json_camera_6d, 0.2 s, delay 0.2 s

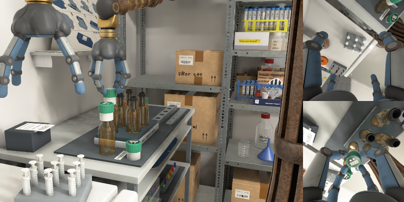R -155 -47 1037, -1 98 21, 92 9 -39, 57, tips 0 -38 179, 39 0 179, 0 38 179, -38 0 179. L -254 -43 675, -1 98 22, 50 -18 85, 195, tips 0 110 179, 110 0 179, 0 -110 179, -110 0 179. Base. Camera 398, 1 -98 -22
{"right": {"position": [-0.155, -0.047, 1.037], "rotation": [0.396, -0.194, 0.897, 0.918, 0.091, -0.386], "gripper": 0.057, "thumb": [0.000, -0.038, 0.179], "index": [0.039, 0.000, 0.179], "middle": [0.000, 0.038, 0.179], "ring": [-0.038, 0.000, 0.179]}, "left": {"position": [-0.254, -0.043, 0.675], "rotation": [-0.868, -0.114, 0.484, 0.497, -0.184, 0.848], "gripper": 0.195, "thumb": [0.000, 0.110, 0.179], "index": [0.110, 0.000, 0.179], "middle": [0.000, -0.110, 0.179], "ring": [-0.110, 0.000, 0.179]}, "base": [0.000, 0.000, 0.000]}

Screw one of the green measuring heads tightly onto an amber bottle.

{"right": {"position": [-0.155, -0.045, 1.037], "rotation": [-0.211, -0.214, 0.954, 0.978, -0.042, 0.207], "gripper": 0.039, "thumb": [0.000, -0.027, 0.179], "index": [0.027, 0.000, 0.179], "middle": [0.000, 0.027, 0.179], "ring": [-0.028, 0.000, 0.179]}, "left": {"position": [-0.254, -0.043, 0.675], "rotation": [-0.868, -0.114, 0.484, 0.497, -0.184, 0.848], "gripper": 0.195, "thumb": [0.000, 0.110, 0.179], "index": [0.110, 0.000, 0.179], "middle": [0.000, -0.110, 0.179], "ring": [-0.110, 0.000, 0.179]}, "base": [0.000, 0.000, 0.000]}
